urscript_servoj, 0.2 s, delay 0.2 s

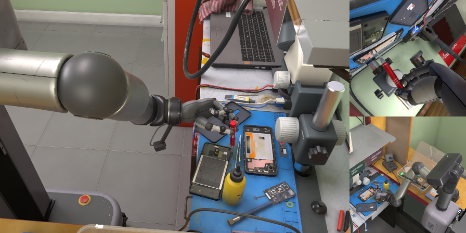R joints 98 12 40 105 -4 86 -132, 566 -19 123, 84 -54 -4, 53 84 -6, 5, tips 16 30 105, 21 49 106, 5 46 105, -9 36 46. Torso joints 743. Camera 487 -531 654, -6 71 -70, 100 9 0
servoj([1.7097, 0.2008, 0.6932, 1.8401, -0.0775, 1.5018, -2.3099])
rq_move(238)
set_thumb([0.016, 0.030, 0.105])
set_index([0.021, 0.049, 0.106])
set_middle([0.005, 0.046, 0.105])
set_ring([-0.009, 0.036, 0.046])
set_torso([0.743])

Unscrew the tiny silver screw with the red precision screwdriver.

servoj([1.4676, -0.0945, 0.9693, 1.2546, 0.3955, 1.8710, -2.5072])
rq_move(255)
set_thumb([0.016, 0.046, 0.099])
set_index([0.019, 0.040, 0.103])
set_middle([0.005, 0.040, 0.102])
